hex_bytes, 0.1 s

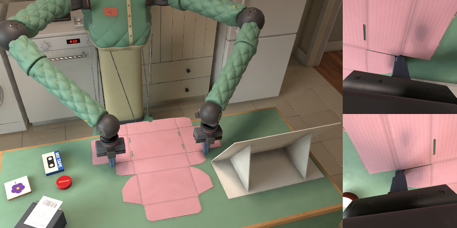R -211 1077 925, 0 100 -1, 98 0 22, 0. L 177 1078 1011, 1 100 0, 98 -1 22, 0. Base. Camera 1092, 2 66 75, 100 -3 0

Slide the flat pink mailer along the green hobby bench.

85981A8018027F8818FF782F81F8058007FF818FF7800800800
